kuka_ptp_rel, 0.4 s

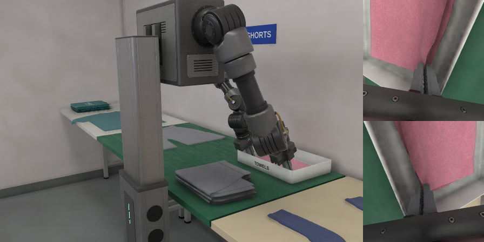R joints 16 14 -46 85 -10 -68 -36, 507 -114 37, 43 2 -90, 90 4 43, 4. L joints 64 12 -123 84 -40 -45 69, 497 121 36, 42 2 -91, -91 -4 -42, 4. Torso joints 942. Base. Camera -528 -1123 566, 45 87 -21, 88 -46 -3

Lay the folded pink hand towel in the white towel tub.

R: PTP_REL {A1 0.35, A2 -0.28, A3 0.43, A4 -0.14, A5 -0.39, A6 -0.22, A7 -0.10}
R: GRIP(21.7)
L: PTP_REL {A1 0.35, A2 0.11, A3 0.21, A4 -0.12, A5 -0.10, A6 0.29, A7 -0.20}
L: GRIP(21.8)
